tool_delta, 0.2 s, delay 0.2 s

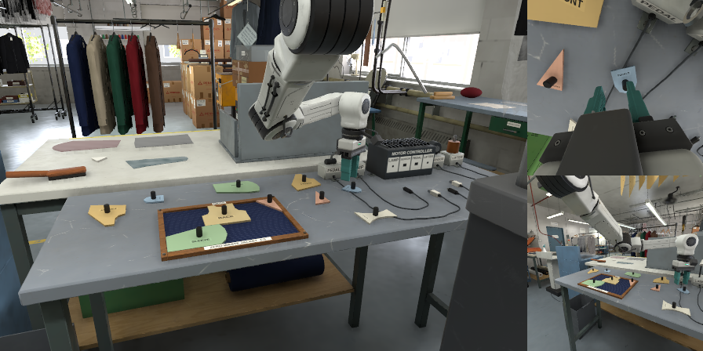R 278 378 1080, 0 100 -1, 65 1 76, 38. Base. Camera 1295, 0 33 94, 100 -1 0

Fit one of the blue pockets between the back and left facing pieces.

R491519506499500500500 B500500500
